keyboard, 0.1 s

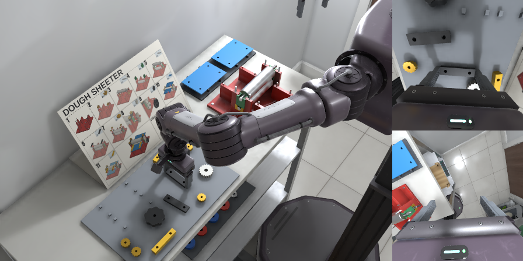R 430 989 1392, 1 100 0, 86 -1 51, 110. L -62 1184 779, 0 100 0, -74 0 67, 84. Base. Camera 1206, 0 77 63, 100 0 0

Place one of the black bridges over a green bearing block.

L> x11
